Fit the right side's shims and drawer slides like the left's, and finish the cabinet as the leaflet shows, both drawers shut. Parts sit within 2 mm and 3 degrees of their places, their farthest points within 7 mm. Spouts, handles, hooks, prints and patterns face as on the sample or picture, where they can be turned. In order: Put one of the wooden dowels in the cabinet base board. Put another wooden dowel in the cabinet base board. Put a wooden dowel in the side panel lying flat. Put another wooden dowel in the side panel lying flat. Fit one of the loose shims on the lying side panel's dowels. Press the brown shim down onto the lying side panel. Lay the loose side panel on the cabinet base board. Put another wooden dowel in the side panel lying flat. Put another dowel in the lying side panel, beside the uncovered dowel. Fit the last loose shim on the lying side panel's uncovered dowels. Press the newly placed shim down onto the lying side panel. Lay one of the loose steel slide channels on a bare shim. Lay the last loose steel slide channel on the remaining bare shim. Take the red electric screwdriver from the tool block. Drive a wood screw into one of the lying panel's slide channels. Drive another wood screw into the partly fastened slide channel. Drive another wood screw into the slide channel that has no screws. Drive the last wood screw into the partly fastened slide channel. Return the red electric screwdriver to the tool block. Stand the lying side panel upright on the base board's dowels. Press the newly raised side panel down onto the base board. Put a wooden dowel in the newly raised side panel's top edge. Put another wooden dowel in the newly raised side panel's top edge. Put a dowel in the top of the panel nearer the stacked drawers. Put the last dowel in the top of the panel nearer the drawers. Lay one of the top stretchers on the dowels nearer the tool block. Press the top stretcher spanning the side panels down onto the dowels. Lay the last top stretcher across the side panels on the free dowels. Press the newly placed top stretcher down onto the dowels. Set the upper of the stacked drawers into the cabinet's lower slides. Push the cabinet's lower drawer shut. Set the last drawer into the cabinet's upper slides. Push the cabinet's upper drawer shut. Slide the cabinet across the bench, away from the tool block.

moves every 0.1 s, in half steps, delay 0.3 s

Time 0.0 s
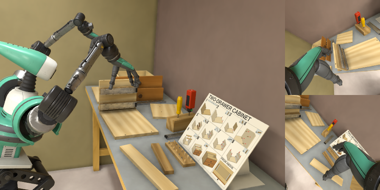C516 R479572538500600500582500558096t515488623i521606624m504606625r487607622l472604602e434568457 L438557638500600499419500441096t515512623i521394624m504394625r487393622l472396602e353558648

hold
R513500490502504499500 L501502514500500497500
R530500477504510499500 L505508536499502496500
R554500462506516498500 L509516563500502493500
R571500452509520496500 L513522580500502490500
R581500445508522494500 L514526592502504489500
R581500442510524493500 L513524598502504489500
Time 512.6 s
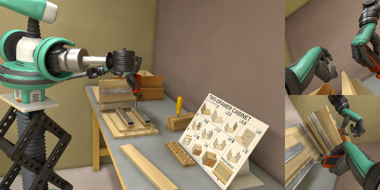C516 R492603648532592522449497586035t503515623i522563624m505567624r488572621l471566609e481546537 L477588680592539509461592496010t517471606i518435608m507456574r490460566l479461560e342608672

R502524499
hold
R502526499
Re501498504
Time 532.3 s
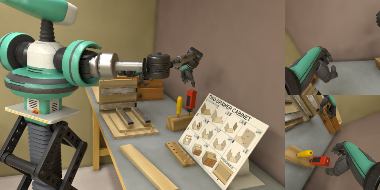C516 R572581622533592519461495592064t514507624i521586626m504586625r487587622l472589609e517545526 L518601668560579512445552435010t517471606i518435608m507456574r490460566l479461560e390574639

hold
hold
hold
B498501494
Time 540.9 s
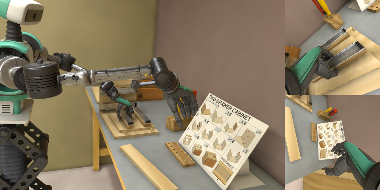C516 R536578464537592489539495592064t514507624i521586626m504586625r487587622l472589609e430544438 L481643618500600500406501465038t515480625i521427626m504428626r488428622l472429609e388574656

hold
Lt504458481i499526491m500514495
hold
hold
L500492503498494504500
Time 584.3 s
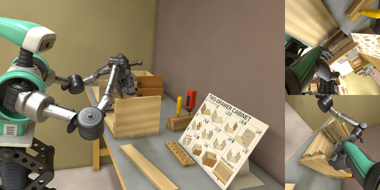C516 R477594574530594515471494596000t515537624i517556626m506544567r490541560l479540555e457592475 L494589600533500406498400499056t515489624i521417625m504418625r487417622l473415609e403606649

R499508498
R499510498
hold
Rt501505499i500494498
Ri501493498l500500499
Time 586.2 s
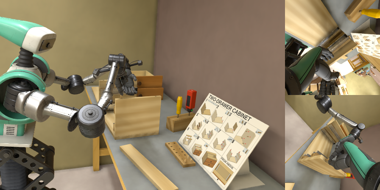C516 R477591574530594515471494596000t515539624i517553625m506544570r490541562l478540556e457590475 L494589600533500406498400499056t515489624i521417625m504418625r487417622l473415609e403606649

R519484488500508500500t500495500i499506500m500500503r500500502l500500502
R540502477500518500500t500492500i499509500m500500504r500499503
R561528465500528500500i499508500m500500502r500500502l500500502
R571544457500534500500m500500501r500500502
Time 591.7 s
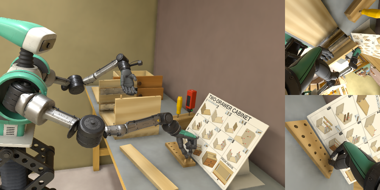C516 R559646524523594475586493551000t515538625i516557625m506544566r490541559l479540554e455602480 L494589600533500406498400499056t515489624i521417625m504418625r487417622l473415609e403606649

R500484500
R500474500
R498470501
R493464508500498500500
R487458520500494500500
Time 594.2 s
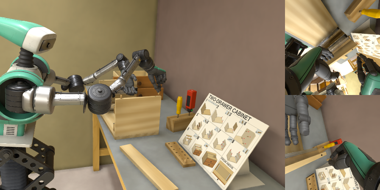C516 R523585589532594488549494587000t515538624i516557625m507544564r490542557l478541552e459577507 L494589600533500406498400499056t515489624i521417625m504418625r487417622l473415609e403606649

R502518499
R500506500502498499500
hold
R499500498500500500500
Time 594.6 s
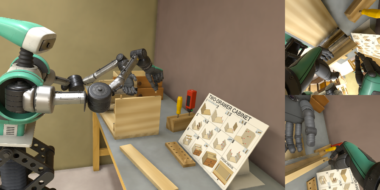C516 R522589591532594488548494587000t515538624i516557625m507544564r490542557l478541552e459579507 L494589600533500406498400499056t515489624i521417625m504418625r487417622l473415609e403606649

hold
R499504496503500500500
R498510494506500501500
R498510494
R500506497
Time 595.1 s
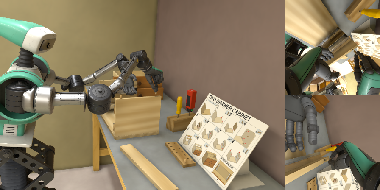C516 R522590591532594489548494588000t515538624i516557625m507544564r490542557l478541552e460580506 L494589600533500406498400499056t515489624i521417625m504418625r487417622l473415609e403606649

hold
hold
hold
hold
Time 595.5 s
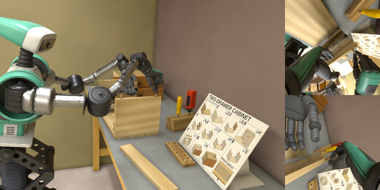C516 R522592590532594491548492587000t515538624i516557625m507544564r490542557l478541552e460582505 L494589600533500406498400499056t515489624i521417625m504418625r487417622l473415609e403606649

R497502500502500499500
R497504500
R498506501502500499500
R500504500
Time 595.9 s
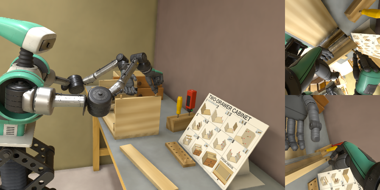C516 R521592590533594492548491587000t515538624i516557625m507544564r490542557l478541552e460582505 L494589600533500406498400499056t515489624i521417625m504418625r487417622l473415609e403606649

hold
hold
hold
hold
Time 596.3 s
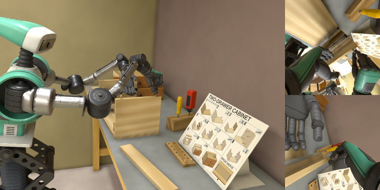C516 R522593590533594492548491587000t515538624i516557625m507544564r490542557l478541552e460583504 L494589600533500406498400499056t515489624i521417625m504418625r487417622l473415609e403606649

R500500500
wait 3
R497502500
R497506500
R499508498
R499508498
R500508500t503506498
hold
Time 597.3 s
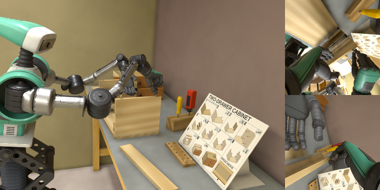C516 R521594590533594492548490587000t514539624i516557626m507544564r490542557l478541552e460583504 L494589600533500406498400499056t515489624i521417625m504418625r487417622l473415609e403606649

hold
hold
R499500498t502505499i501494498m500500501
R499496498t502504499i501495498r500500501l501499501
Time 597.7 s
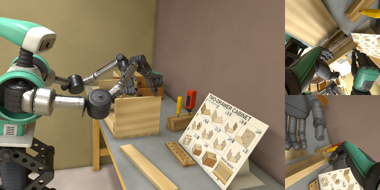C516 R521594590533594492548490587000t515539624i516557626m507544564r490542557l478541552e460584504 L494589600533500406498400499056t515489624i521417625m504418625r487417622l473415609e403606649

R500492500t502503499i501496499m500500502r500500502
R500486500t502502499m500499503r500500503l501499502
R499478498t501502499i500496499
R499476498i500497499m500500502r500499502l500500502
Rt499501500m500500502
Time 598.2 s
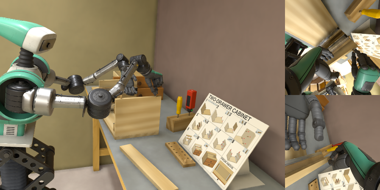C516 R522593590533594492548491587000t516538624i516557626m507544567r490542559l479540554e460583504 L494589600533500406498400499056t515489624i521417625m504418625r487417622l473415609e403606649

Rr500500502l500500502
R500500500t499499501i500501501m500500506r500499505l500499504
Rt499503501i500498501l500499504
Ri500497500
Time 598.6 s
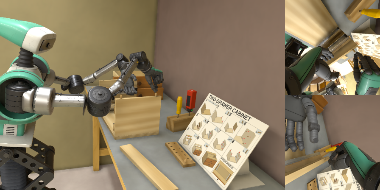C516 R521590590533594492548491587000t516540624i516554625m507544569r490541562l479540556e460581505 L494589600533500406498400499056t515489624i521417625m504418625r487417622l473415609e403606649

Rt500502499
Rt500503499i501496499m500500499r499501499l500500499
Rm500500498r499501498
Rm500500497l500500498
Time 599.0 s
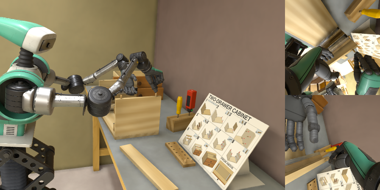C516 R522590590533594492548491587000t515541625i517553626m507544572r490541564l478539558e460581505 L494589600533500406498400499056t515489624i521417625m504418625r487417622l473415609e403606649

hold
R502496496t500502499i500498499l501500499
R505488486500502500500t500498500i499502500m500500501l501500501
R513494468500504500500t500492500i499507500m500500502r500500502
R524518445500506500500t500491500i499509500m500500503l500500502
R533546423498508501500
R537556415498508501500
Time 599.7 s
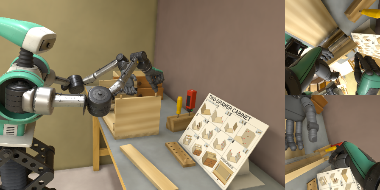C516 R522589588533594492548490587000t515540625i516554626m507544572r490541564l479539558e460581503 L494589600533500406498400499056t515489624i521417625m504418625r487417622l473415609e403606649

R537558413500508500500t500498500
R537556415500508500500
R535558414498508501500
R538558414498510501500e488522444
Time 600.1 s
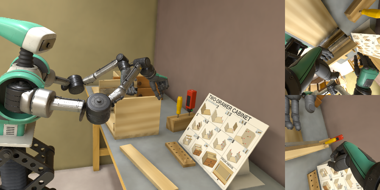C516 R530599571532594490553491584006t515532625i515562626m507544575r490541566l478539560e460588490 L494589600533500406498400499056t515489624i521417625m504418625r487417622l473415609e403606649

R538558414498510501500e487518445
R537558413497508500500
R535558414497508500500
R535556414500510500500
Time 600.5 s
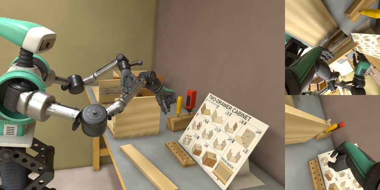C516 R536610555531594488558492581007t515531625i515562626m507544575r490541566l478539560e457594479 L494589600533500406498400499056t515489624i521417625m504418625r487417622l473415609e403606649

R537556415500510500500
R538558414500508500500
R537558415498508501500
R535556416498508501500
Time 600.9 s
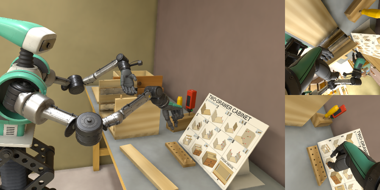C516 R544622537530594485563492577007t515531625i515562626m507544575r490541566l478539560e454598470 L494589600533500406498400499056t515489624i521417625m504418625r487417622l473415609e403606649

R530552430499508498500
R520552453
R509542476
R503522490500502500500
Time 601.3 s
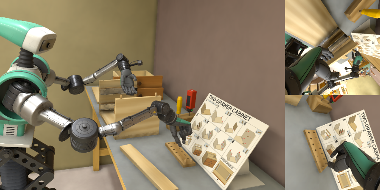C516 R551633520528594483568493573007t515531625i515562626m507544575r490541566l478539560e451601466 L494589600533500406498400499056t515489624i521417625m504418625r487417622l473415609e403606649

hold
R498498501
hold
hold
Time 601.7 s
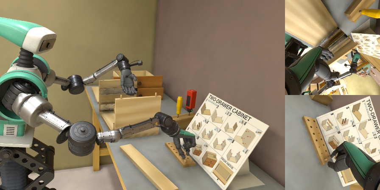C516 R553640515528594482569493572007t515531625i515562626m507544575r490541566l478539560e450602466 L494589600533500406498400499056t515489624i521417625m504418625r487417622l473415609e403606649

R501510502
R501520502
R500526503498498501500
R498520501
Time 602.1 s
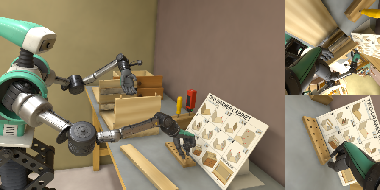C516 R553641515528594482569493572007t515531625i515562626m507544575r490541566l478539560e450603466 L494589600533500406498400499056t515489624i521417625m504418625r487417622l473415609e403606649

R500516500
R500512500
hold
R500502500
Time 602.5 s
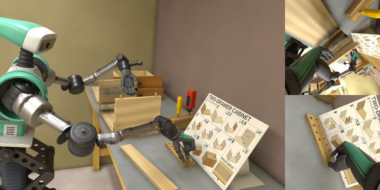C516 R553645515528594482568494573007t515531625i515562626m507544575r490541566l478539560e450604467 L494589600533500406498400499056t515489624i521417625m504418625r487417622l473415609e403606649

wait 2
Rt500504500i500496500
Rt500506500i501494500
Rt500507500i501494500
Rt500506500i501494500
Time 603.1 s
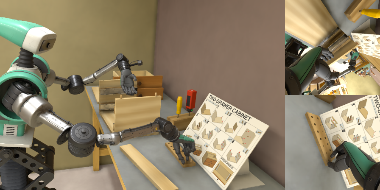C516 R554646515528594482568494573007t515531625i515562626m507544575r490541566l478539560e450604467 L494589600533500406498400499056t515489624i521417625m504418625r487417622l473415609e403606649

Rt500506500i500494500
Rt500504498i500496498
Rt501508497i501492497m500500497r500500498l501500498
Ri501493497r500500497
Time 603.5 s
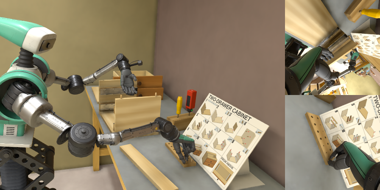C516 R554646515528594482568493573000t515537626i516556627m507544575r490541566l478539560e450604467 L494589600533500406498400499056t515489624i521417625m504418625r487417622l473415609e403606649

Rt501505498i501495498m500500497l501500497
Rm500500497r500500497
Rm500500497l500500498
Rr500501498l500501498
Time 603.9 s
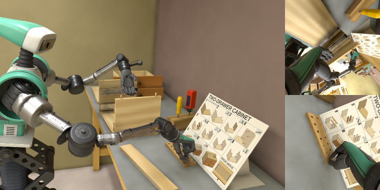C516 R554646515528594482568493573000t515537625i516556626m507544572r490541563l479539557e450604467 L494589600533500406498400499056t515489624i521417625m504418625r487417622l473415609e403606649

hold
hold
hold
hold
R497498500
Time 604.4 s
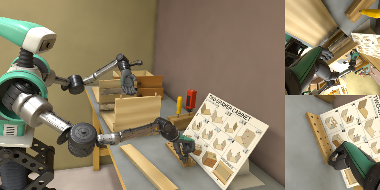C516 R554646515528594482568493573000t515537624i516556626m507544569r490541561l479540555e450604467 L494589600533500406498400499056t515489624i521417625m504418625r487417622l473415609e403606649

hold
hold
R499500498
hold
R499496498 L500496500
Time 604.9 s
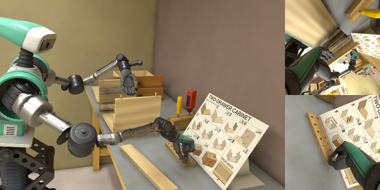C516 R553646515528594482568493573000t515537624i516556626m507544569r490541561l479540555e450604467 L494589600533500406498400499056t515489624i521417625m504418625r487417622l473415609e403606649

R500474500e504484495 L500474500
R497448502 L500452500
R478428514500494500500 L499438498
R454424529500486500500 L497444500
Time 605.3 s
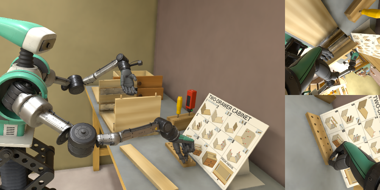C516 R553646515528594482568494573000t515537624i516556626m507544569r490541561l479540555e450603466 L494589600533500406498400499056t515489624i521417625m504418625r487417622l473415609e404605649

R441418539500482500500 L498462501
R435416541500480500500
R432416543500478500500t501506499m500500499
R432418543500478500500i501494498r500500499
